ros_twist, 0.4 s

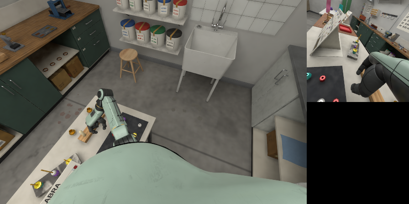R 542 195 117, -20 -2 -98, -19 98 2, 19, tips 19 30 149, 20 83 150, 8 52 89, -13 49 80. Base. Camera 98 -23 953, 53 -18 -83, -32 -95 0

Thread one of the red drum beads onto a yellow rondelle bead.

twist: {linear: {x: 0.072, y: -0.179, z: -0.075}, angular: {x: 0.00, y: -0.07, z: -0.10}}
gripper: {position: 0.019}
thumb: {thumb_x: 0.000, thumb_y: 0.000, thumb_z: 0.000}
index: {index_x: 0.000, index_y: 0.000, index_z: 0.000}
middle: {middle_x: 0.000, middle_y: 0.000, middle_z: 0.000}
ring: {ring_x: 0.000, ring_y: 0.000, ring_z: 0.000}
cmd_vel: {linear: {x: 0.000, y: 0.000}, angular: {z: 0.000}}
